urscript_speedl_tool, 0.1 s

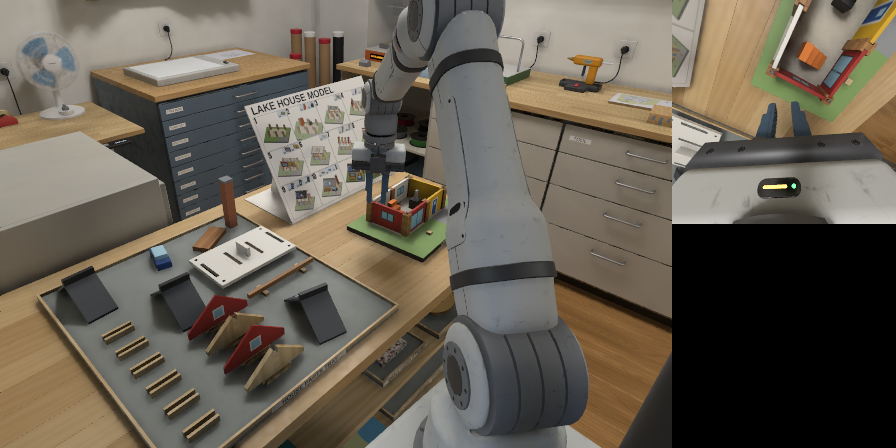R 93 478 904, 0 100 0, 99 0 -13, 20. Base. Camera 585, 0 52 85, 100 -1 0

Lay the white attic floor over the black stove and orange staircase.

speedl(in_tool([-0.103, -0.217, 0.004, -0.02, 0.01, -0.66]), a=5)
rq_move(202)
set_base([0.000, 0.000, 0.00])
